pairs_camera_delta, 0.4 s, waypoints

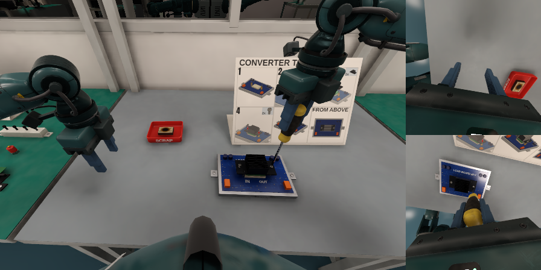R 201 -28 376, 1 74 68, 92 -27 29, 29. L -245 56 420, 0 73 68, 4 -68 73, 56. Base. Head 0 43. Camera 1249, 0 -73 -68

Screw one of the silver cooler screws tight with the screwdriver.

R: position x=+0 y=+1 z=-1 rotation rx=-0.1 ry=-40.3 rz=-37.3 grip=-29 | L: position x=+0 y=+0 z=+0 | base forward=+0 left=+0 turn_left=+0.0
